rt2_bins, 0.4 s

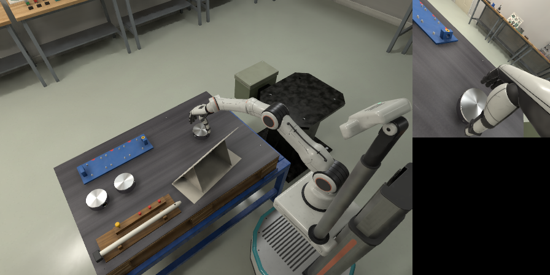R 879 147 239, -1 0 -100, 97 22 -1, 130, tips 21 -9 177, 30 142 178, 6 142 178, -18 143 173, -39 137 151. Base. Camera -162 774 1543, 55 -35 -76, -59 -81 -5

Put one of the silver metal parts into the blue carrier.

0 130 122 100 128 126 128 12 128 128 128 128 128 128 128 128 128 128 128 128 128 128 128 128 128 128
